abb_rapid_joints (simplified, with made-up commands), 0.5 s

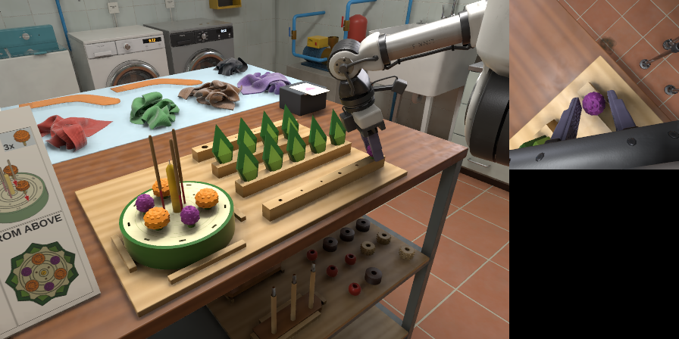R joints 82 101 -105 116 -97 91 -26, 590 -270 900, -19 -33 -93, -86 50 0, 40. Torso joints 679. Base. Camera 153 367 1273, 71 -50 -50, -59 -81 -3
MoveAbsJ [82.1,101.1,-105.4,116.0,-96.9,91.3,-26.3], v10, fine, tool0;
g_MoveTo 40.4;
Set_torso [679.0];
Set_base [0.0,0.0,0.0];

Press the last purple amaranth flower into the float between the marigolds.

MoveAbsJ [82.2,101.1,-105.4,116.1,-96.9,91.2,-26.3], v10, fine, tool0;
g_MoveTo 0.4;
Set_base [0.1,0.1,0.0];
